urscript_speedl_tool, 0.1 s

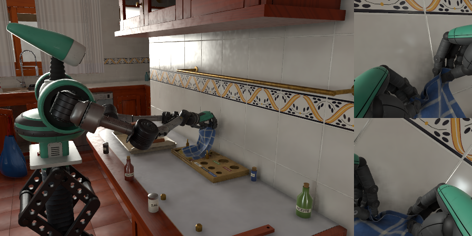R 176 413 1530, 48 76 43, 61 -64 46, 0, tips 15 49 120, 22 57 126, 4 54 125, -13 49 122, -28 51 109. L 136 443 1594, 66 60 -45, -73 65 -21, 0, tips 19 -49 120, 21 -62 127, 5 -50 123, -13 -50 122, -27 -51 109. Base. Camera 591, 0 23 97, 100 1 0

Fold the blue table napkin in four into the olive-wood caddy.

speedl(in_tool([-0.003, 0.049, -0.032, -0.07, -0.04, -0.02]), a=5) # right
rq_move(255) # right
set_thumb([0.000, 0.000, 0.000]) # right
set_index([0.000, 0.000, 0.000]) # right
set_middle([0.000, 0.000, 0.000]) # right
set_ring([0.000, 0.000, 0.000]) # right
set_little([0.000, 0.000, 0.000]) # right
speedl(in_tool([0.030, -0.040, -0.034, 0.02, 0.16, 0.03]), a=5) # left
rq_move(255) # left
set_thumb([0.000, 0.000, 0.000]) # left
set_index([0.000, 0.000, 0.000]) # left
set_middle([0.000, 0.000, 0.000]) # left
set_ring([0.000, 0.000, 0.000]) # left
set_little([0.000, 0.000, 0.000]) # left
set_base([0.000, 0.000, 0.00])
